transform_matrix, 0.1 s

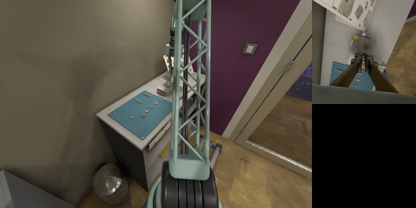R 501 -720 160, 0 2 -100, -99 -13 0, 6. Head -53 39. Camera 32 141 618, 46 -62 -63, -80 -60 0
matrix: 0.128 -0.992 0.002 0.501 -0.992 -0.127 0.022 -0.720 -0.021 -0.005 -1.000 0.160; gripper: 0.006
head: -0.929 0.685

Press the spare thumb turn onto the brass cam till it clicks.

matrix: 0.006 -1.000 0.000 0.492 -1.000 -0.006 -0.003 -0.742 0.003 0.000 -1.000 0.126; gripper: 0.000
head: -0.928 0.683
